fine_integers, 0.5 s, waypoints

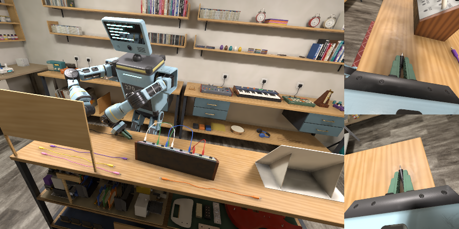R 469 -313 16, 22 -67 -71, -95 -31 -1, 11. L 370 139 15, -11 83 -55, 99 13 0, 11. Base. Camera 1105 755 719, -82 -34 -47, -42 90 8
46903,-31285,1565,20616,-15082,8614,1059,36970,13939,1495,-14932,-17102,-8072,1082,0,0,0

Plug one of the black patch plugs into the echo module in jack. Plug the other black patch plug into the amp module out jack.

46949,-31167,7761,21793,-14389,7855,3,37198,13960,7586,-16734,-16278,-7673,0,6,-2,0
